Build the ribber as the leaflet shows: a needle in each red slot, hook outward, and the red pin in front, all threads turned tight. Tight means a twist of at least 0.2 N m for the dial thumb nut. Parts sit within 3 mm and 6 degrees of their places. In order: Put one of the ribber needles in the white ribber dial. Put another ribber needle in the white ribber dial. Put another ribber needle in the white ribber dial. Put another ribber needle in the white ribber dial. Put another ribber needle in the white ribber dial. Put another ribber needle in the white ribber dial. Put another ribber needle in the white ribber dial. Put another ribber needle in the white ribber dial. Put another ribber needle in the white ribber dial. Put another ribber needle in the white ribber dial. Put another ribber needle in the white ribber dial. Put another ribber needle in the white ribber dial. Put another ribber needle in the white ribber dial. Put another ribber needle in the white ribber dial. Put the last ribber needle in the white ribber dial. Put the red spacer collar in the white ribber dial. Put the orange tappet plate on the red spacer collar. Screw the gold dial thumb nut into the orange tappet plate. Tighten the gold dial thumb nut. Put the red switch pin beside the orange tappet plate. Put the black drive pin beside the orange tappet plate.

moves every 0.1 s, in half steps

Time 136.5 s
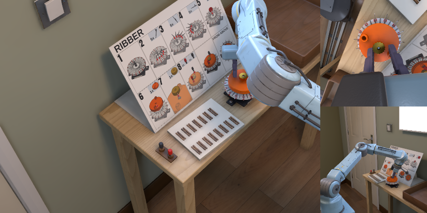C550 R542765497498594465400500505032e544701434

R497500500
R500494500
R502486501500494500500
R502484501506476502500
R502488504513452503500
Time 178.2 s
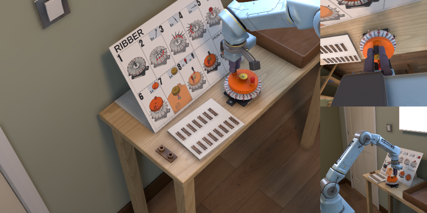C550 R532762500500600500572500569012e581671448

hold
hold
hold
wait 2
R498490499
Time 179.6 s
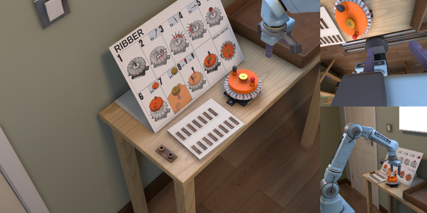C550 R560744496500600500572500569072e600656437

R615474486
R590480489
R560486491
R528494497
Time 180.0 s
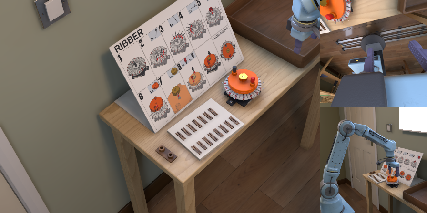C550 R576740494500600500572500569072e610650430

R510498500
hold
hold
hold
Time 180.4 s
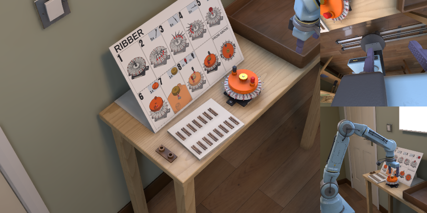C550 R578740494500600500572500569072e611650430

hold
hold
hold
hold
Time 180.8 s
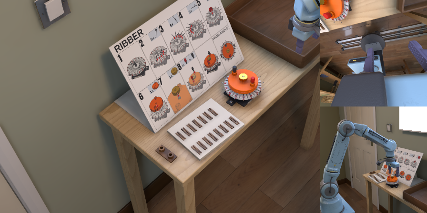C550 R578740494500600500572500569072e611650430

done
